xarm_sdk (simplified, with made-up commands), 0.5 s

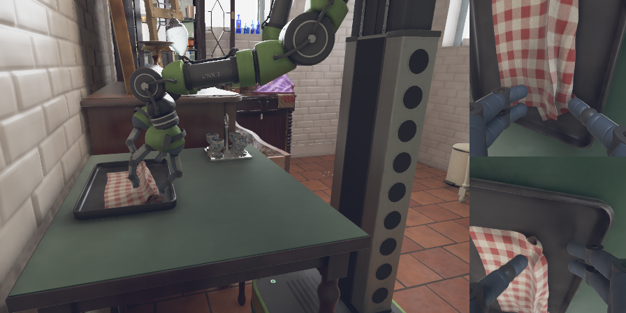R 585 -128 46, 7 28 -96, -96 -22 -14, 45, tips 0 -32 145, 12 31 146, -12 31 147. L 582 91 46, 37 0 -93, -93 0 -37, 46, tips 0 32 145, 12 -31 147, -12 -31 146. Base. Camera 567 803 320, -25 -92 -29, -96 26 0
right.set_servo_cartesian([585.0, -128.4, 46.4, -171.7, 14.9, -74.7])
right.set_gripper_position(305)
right.move_thumb(0.0, -31.6, 145.3)
right.move_index(11.5, 30.6, 146.3)
right.move_middle(-11.5, 30.8, 146.5)
left.set_servo_cartesian([581.6, 90.6, 46.0, -158.0, -0.3, -89.9])
left.set_gripper_position(309)
left.move_thumb(0.0, 32.0, 145.3)
left.move_index(11.5, -30.9, 146.5)
left.move_middle(-11.5, -30.9, 146.4)
base.move(0.0, 0.0, 0.0)

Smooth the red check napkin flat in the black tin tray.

right.set_servo_cartesian([543.6, -154.5, 123.2, -171.8, 14.9, -74.7])
right.set_gripper_position(308)
right.move_thumb(0.0, -32.6, 145.7)
right.move_index(11.5, 31.2, 146.7)
right.move_middle(-11.5, 31.0, 146.6)
left.set_servo_cartesian([541.4, 119.9, 123.2, -145.5, -0.2, -90.0])
left.set_gripper_position(310)
left.move_thumb(0.0, 32.4, 145.0)
left.move_index(11.5, -30.9, 146.3)
left.move_middle(-11.5, -31.6, 146.6)
